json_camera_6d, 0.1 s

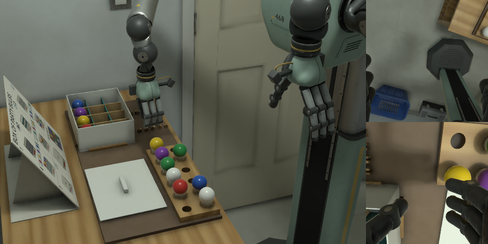R -116 -11 1740, -1 87 50, 46 45 -77, 46, tips 0 -33 145, 23 31 147, 0 31 146, -23 31 147. L 245 -14 1141, 0 86 51, -55 -42 72, 126, tips 0 76 145, 23 -74 147, 0 -74 147, -23 -74 147. Base. Camera 1014, 0 -86 -51
{"right": {"position": [-0.116, -0.011, 1.740], "rotation": [0.886, -0.227, 0.404, 0.463, 0.447, -0.765], "gripper": 0.046, "thumb": [0.000, -0.033, 0.145], "index": [0.023, 0.031, 0.147], "middle": [0.000, 0.031, 0.146], "ring": [-0.023, 0.031, 0.147]}, "left": {"position": [0.245, -0.014, 1.141], "rotation": [-0.836, 0.279, -0.472, -0.549, -0.423, 0.721], "gripper": 0.126, "thumb": [0.000, 0.076, 0.145], "index": [0.023, -0.074, 0.147], "middle": [0.000, -0.074, 0.147], "ring": [-0.023, -0.074, 0.147]}, "base": [0.000, 0.000, 0.000]}

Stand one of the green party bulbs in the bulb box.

{"right": {"position": [-0.072, 0.006, 1.711], "rotation": [0.933, -0.182, 0.311, 0.360, 0.475, -0.803], "gripper": 0.046, "thumb": [0.000, -0.032, 0.145], "index": [0.023, 0.031, 0.147], "middle": [0.000, 0.031, 0.146], "ring": [-0.023, 0.031, 0.147]}, "left": {"position": [0.245, -0.014, 1.141], "rotation": [-0.836, 0.279, -0.472, -0.549, -0.424, 0.721], "gripper": 0.126, "thumb": [0.000, 0.076, 0.145], "index": [0.023, -0.074, 0.147], "middle": [0.000, -0.074, 0.147], "ring": [-0.023, -0.074, 0.147]}, "base": [0.000, 0.000, 0.000]}
